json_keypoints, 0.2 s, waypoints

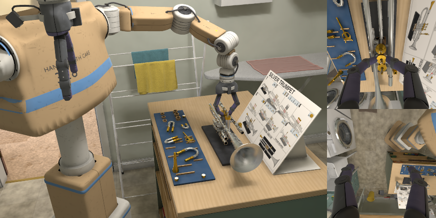R 297 -258 569, 0 0 -100, -57 82 0, 126, tips 0 -74 146, 0 74 147. L 432 472 156, 0 1 -100, 84 54 0, 16, tips 0 17 145, 0 -16 145. Base. Camera 728 -716 784, -40 80 -44, 91 42 -6
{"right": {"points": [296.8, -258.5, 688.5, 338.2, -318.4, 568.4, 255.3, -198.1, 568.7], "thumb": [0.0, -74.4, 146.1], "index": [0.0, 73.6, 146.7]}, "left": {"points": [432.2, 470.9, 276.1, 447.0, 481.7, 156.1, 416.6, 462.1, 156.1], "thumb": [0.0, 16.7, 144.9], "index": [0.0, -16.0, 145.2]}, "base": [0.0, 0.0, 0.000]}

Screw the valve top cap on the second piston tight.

{"right": {"points": [296.9, -258.8, 688.6, 338.3, -318.5, 568.4, 255.4, -198.2, 568.9]}, "left": {"points": [431.9, 471.2, 277.0, 442.5, 473.1, 157.0, 421.0, 471.0, 157.0], "thumb": [0.0, 2.3, 139.0], "index": [0.0, 5.4, 136.2]}, "base": [0.1, -0.1, 0.000]}
